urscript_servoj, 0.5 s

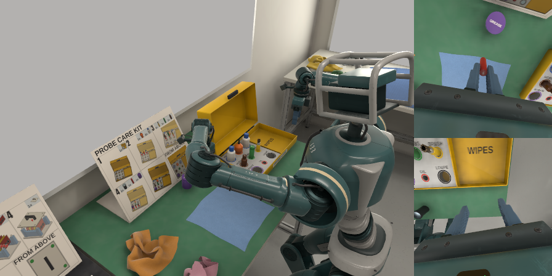R joints 124 84 -108 123 -80 101 -152, 336 -366 984, 2 -1 -100, 20 -98 1, 61. L joints 108 31 -111 92 -76 78 -124, 497 140 922, 1 0 -100, 0 -100 0, 14. Torso joints 331. Base. Camera -109 931 1753, 49 -67 -56, -81 -59 0
servoj([2.1600, 1.4738, -1.8810, 2.1538, -1.3888, 1.7634, -2.6520]) # right
rq_move(115) # right
servoj([1.8790, 0.5478, -1.9286, 1.6001, -1.3194, 1.3685, -2.1582]) # left
rq_move(221) # left
set_torso([0.331])
set_base([0.000, 0.000, 0.0000])

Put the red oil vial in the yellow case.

servoj([2.1612, 1.4732, -1.8801, 2.1532, -1.3875, 1.7650, -2.6518]) # right
servoj([1.9426, 0.4392, -1.9036, 1.7312, -1.2702, 1.3556, -1.9351]) # left
rq_move(226) # left
